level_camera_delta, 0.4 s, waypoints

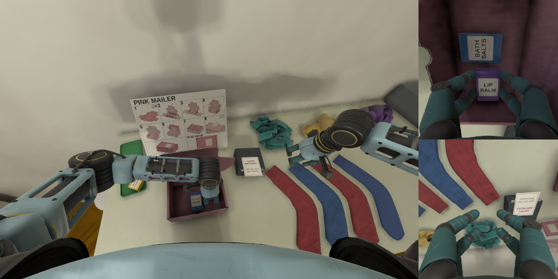R 318 479 255, 0 98 17, -100 0 1, 28, tips 19 -22 131, 19 22 131, -19 22 131, -19 -22 131. L -1 633 178, -1 100 0, -18 0 98, 35, tips 19 26 130, 19 -26 131, -19 -26 131, -19 26 131. Base. Head 0 54. Camera 1465, 0 81 58, 100 0 0

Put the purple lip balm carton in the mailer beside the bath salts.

R500500500500500500501i500500500m500500500r500500500 L500530500500500500485t500493499i500514496m500514496r500486496 B500500500
